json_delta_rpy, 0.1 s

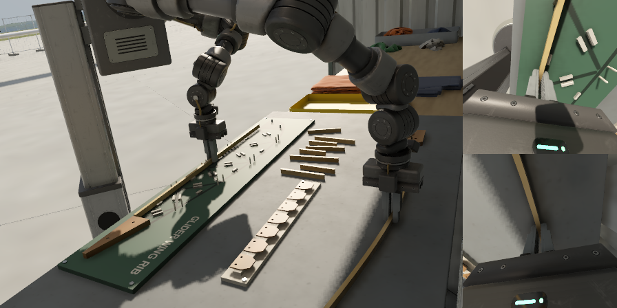R 494 -544 15, 0 0 -100, 63 -78 0, 7. L 227 -14 30, 0 0 -100, 69 -72 0, 7. Base. Camera -2 -1196 498, 22 91 -36, 95 -29 -13

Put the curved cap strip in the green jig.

{"right": {"grip": 0.00}, "left": {"position": {"x": -1.6, "y": -1.4, "z": -0.3}, "grip": 0.00}}
